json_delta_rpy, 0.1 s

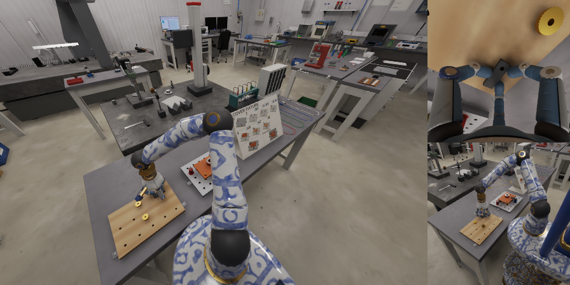R 447 98 21, -1 1 -100, 100 9 0, 26, tips 0 -22 132, 20 13 131, -15 10 131. Base. Camera 5 100 686, 57 -45 -68, -62 -79 0

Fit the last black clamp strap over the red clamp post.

{"arm": {"position": {"x": 0.4, "y": -2.6, "z": 8.9}, "grip": 0.07}}
